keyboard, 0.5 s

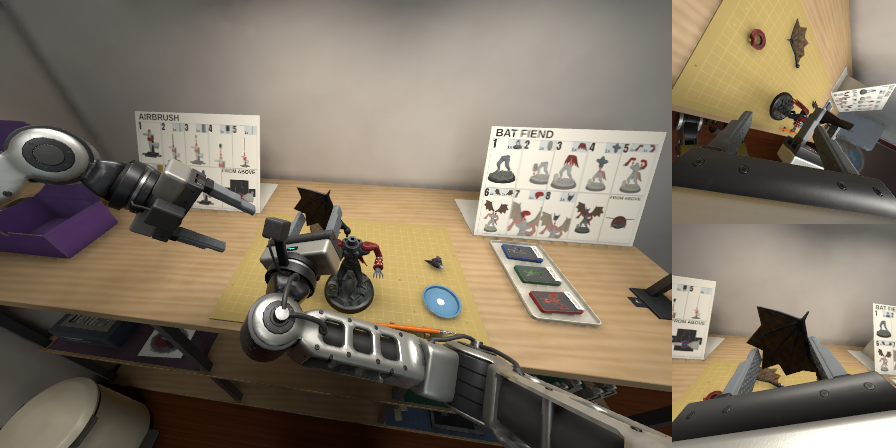R -33 256 325, 20 0 98, 92 -35 -18, 66. L -180 256 294, 66 71 23, 67 -70 24, 85. Base. Head 0 40. Camera 453, 0 64 76, 100 0 0

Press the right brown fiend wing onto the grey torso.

R> a1 f10 i1 x10
